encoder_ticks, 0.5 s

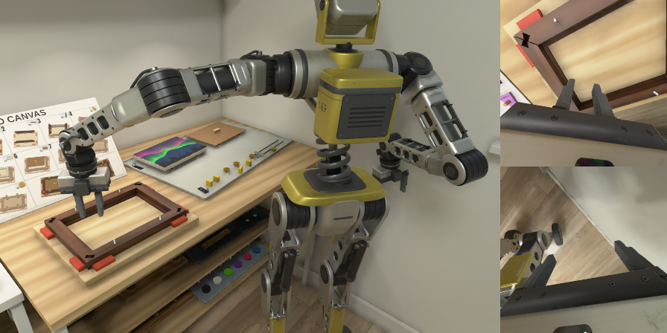R joints -52 12 5 135 0 -85 0, 113 -307 -16, -1 -20 -98, 11 -97 20, 110. L joints 85 130 -118 80 99 -60 127, 3 673 92, -1 0 -100, 0 -100 0, 33. Torso joints 484. Base. Camera -822 446 637, 86 -21 -46, -22 -98 4
1456,2182,2108,3585,2047,1080,2046,110,3012,3530,709,2964,3177,1371,3489,33,484,0,0,2048

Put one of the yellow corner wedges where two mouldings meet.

1456,2182,2108,3586,2048,1080,2045,110,2967,3556,730,3221,3059,1400,3118,33,484,0,0,2048
